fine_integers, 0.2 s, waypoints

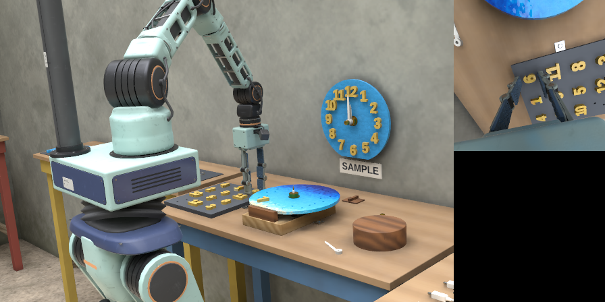R 517 213 37, -1 0 -100, -100 -4 1, 42. Base. Camera -623 -1126 535, 60 77 -21, 77 -63 -8
51727,21277,3699,22635,-21672,-56,4234,0,0,0

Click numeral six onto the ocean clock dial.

51719,21287,3566,22650,-21682,-42,4234,-7,-22,0
